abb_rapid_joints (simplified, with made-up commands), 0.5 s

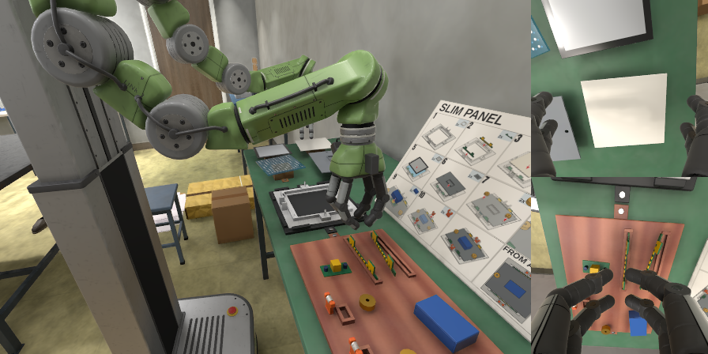R joints 1 -5 35 76 124 132 117, 488 -233 103, 1 -12 -99, 98 19 -2, 13, tips 18 -15 147, 18 14 146, -18 14 146, -18 -14 146. L joints 28 22 17 59 138 121 13, 523 436 87, -1 0 -100, 12 99 0, 126, tips 18 85 140, 18 -84 140, -18 -84 140, -18 84 140. Torso joints 824. Base. Camera 303 -667 411, 3 91 -42, 99 -7 -8
T_ROB_R: MoveAbsJ [1.0,-5.4,35.4,75.6,124.3,132.4,117.3], v10, fine, tool0;
T_ROB_R: g_MoveTo 12.7;
T_ROB_R: Set_thumb [18.4,-14.6,146.5];
T_ROB_R: Set_index [18.4,14.1,146.4];
T_ROB_R: Set_middle [-18.4,14.2,146.4];
T_ROB_R: Set_ring [-18.4,-14.2,146.4];
T_ROB_L: MoveAbsJ [28.4,21.7,16.9,59.1,138.2,121.4,13.1], v10, fine, tool0;
T_ROB_L: g_MoveTo 126.1;
T_ROB_L: Set_thumb [18.4,84.8,139.9];
T_ROB_L: Set_index [18.4,-84.3,140.0];
T_ROB_L: Set_middle [-18.4,-84.3,140.0];
T_ROB_L: Set_ring [-18.4,84.3,140.0];
Set_torso [824.3];
Set_base [0.0,0.0,0.0];

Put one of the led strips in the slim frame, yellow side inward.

T_ROB_R: MoveAbsJ [-1.4,0.1,26.0,72.8,131.0,121.7,132.6], v100, fine, tool0;
T_ROB_R: Set_thumb [18.4,-14.6,145.9];
T_ROB_R: Set_index [18.4,14.7,146.2];
T_ROB_R: Set_middle [-18.4,14.5,146.5];
T_ROB_R: Set_ring [-18.4,-14.5,146.5];
T_ROB_L: MoveAbsJ [29.5,25.0,11.0,55.5,143.8,111.3,23.9], v80, fine, tool0;
T_ROB_L: Set_thumb [18.4,84.9,139.7];
T_ROB_L: Set_index [18.4,-84.3,139.9];
T_ROB_L: Set_middle [-18.4,-84.3,139.9];
T_ROB_L: Set_ring [-18.4,84.3,139.9];
Set_base [0.0,0.2,0.0];
